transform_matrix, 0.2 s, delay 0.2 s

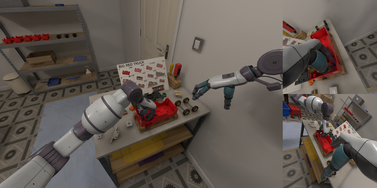R 598 -327 272, 1 0 -100, 47 89 0, 119, tips 21 -14 152, 30 130 154, 6 130 154. L 640 -18 77, -8 15 -99, -52 84 17, 14, tips 22 -40 153, 34 -74 154, 10 -75 155. Base. Camera 194 2 663, 76 2 -66, 2 -100 0
right matrix: -0.885 0.465 0.006 0.598 0.465 0.885 -0.001 -0.327 -0.006 0.002 -1.000 0.272; gripper: 0.119; thumb: 0.021 -0.014 0.152; index: 0.030 0.130 0.154; middle: 0.006 0.130 0.154
left matrix: -0.853 -0.516 -0.081 0.640 -0.522 0.840 0.147 -0.018 -0.008 0.168 -0.986 0.077; gripper: 0.014; thumb: 0.022 -0.040 0.153; index: 0.034 -0.074 0.154; middle: 0.010 -0.075 0.155
base: 0.000 0.000 0.000

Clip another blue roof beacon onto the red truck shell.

right matrix: -0.885 0.465 0.006 0.598 0.465 0.885 -0.002 -0.327 -0.006 0.001 -1.000 0.272; middle: 0.006 0.130 0.155
left matrix: -0.853 -0.516 -0.082 0.639 -0.522 0.840 0.147 -0.016 -0.007 0.168 -0.986 0.080; gripper: 0.013; index: 0.034 -0.075 0.154; middle: 0.009 -0.075 0.154
